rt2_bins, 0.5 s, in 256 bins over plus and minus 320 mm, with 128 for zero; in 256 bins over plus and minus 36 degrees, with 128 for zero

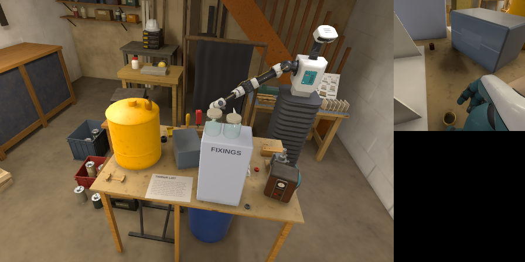R 436 -628 48, 27 48 -83, 87 -49 0, 25, tips 15 19 124, 15 74 126, 6 44 74, -10 40 66, -21 39 59. Base. Camera 1838 -522 1038, -80 -15 -57, -22 97 5

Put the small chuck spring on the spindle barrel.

0 129 130 121 128 128 128 187 128 128 128 128 128 128 128 128 128 128 128 128 128 128 128 128 128 128
